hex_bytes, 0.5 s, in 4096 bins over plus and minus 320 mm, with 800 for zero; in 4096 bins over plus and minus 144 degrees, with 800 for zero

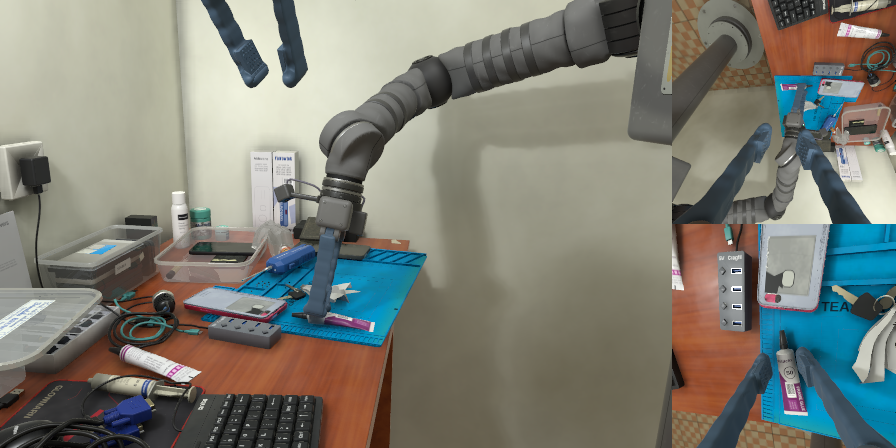R -26 324 770, -20 95 -23, 12 25 96, 32. L -64 -16 569, 26 85 45, -87 1 49, 32. Camera 359, 0 25 97, 100 0 0

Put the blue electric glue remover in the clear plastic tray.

8A28C46C57C283C9178D2800800800800800800BE2
